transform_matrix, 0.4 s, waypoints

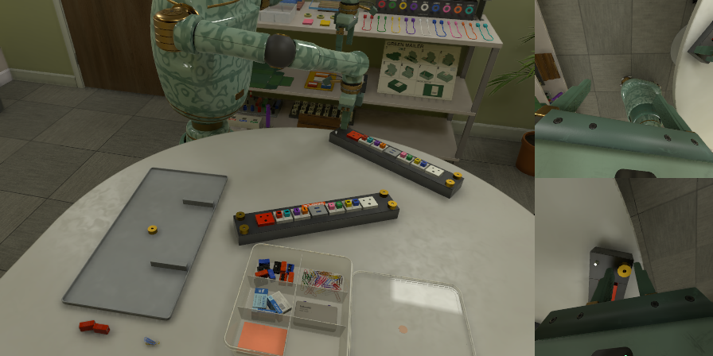R 545 59 57, -1 0 -100, -14 99 0, 35. L 435 293 234, 0 0 -100, 0 -100 0, 110. Base. Camera 881 -1174 763, -37 71 -61, 88 47 1
right matrix: -0.991 -0.137 -0.009 0.545 -0.137 0.991 0.003 0.059 0.008 0.004 -1.000 0.057; gripper: 0.035
left matrix: 1.000 0.001 -0.003 0.435 0.001 -1.000 -0.002 0.293 -0.003 0.002 -1.000 0.234; gripper: 0.110
base: 0.000 0.000 0.000

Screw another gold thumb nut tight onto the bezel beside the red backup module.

right matrix: -0.995 -0.100 -0.010 0.545 -0.100 0.995 0.002 0.059 0.010 0.003 -1.000 0.057
left matrix: 1.000 0.001 0.000 0.435 0.001 -1.000 0.000 0.293 0.000 0.000 -1.000 0.234
base: -0.001 -0.001 0.000
